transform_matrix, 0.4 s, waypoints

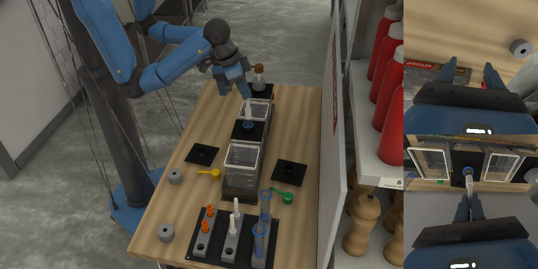R 490 -143 299, 33 9 -94, -25 97 0, 11. L 344 160 108, 13 -1 -99, 2 100 -1, 63. Base. Camera 656 -1042 920, -26 71 -65, 96 26 -10
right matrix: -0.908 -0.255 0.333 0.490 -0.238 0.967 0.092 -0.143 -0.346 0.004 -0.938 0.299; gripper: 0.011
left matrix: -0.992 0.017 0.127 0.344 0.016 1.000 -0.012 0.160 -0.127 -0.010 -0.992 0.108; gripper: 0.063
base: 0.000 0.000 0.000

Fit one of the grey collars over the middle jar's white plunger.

right matrix: -0.908 -0.255 0.333 0.490 -0.238 0.967 0.091 -0.143 -0.345 0.004 -0.938 0.299; gripper: 0.000
left matrix: -0.895 -0.447 0.016 0.320 -0.447 0.895 0.000 0.291 -0.014 -0.007 -1.000 0.077
